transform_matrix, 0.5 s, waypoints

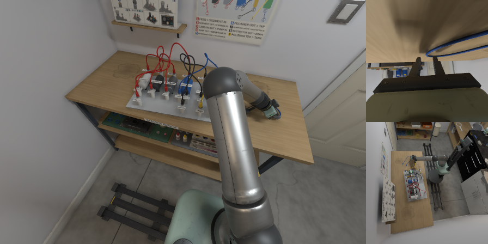R 626 -145 826, 28 -73 -62, 93 36 0, 30. Base. Camera 2 173 1421, 56 19 -80, 32 -95 0
matrix: -0.220 0.934 0.283 0.626 0.584 0.358 -0.729 -0.145 -0.782 0.005 -0.624 0.826; gripper: 0.030
base: 0.000 0.000 0.000

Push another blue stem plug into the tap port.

matrix: 0.006 1.000 0.010 0.633 0.764 0.002 -0.646 -0.107 -0.646 0.011 -0.764 0.846
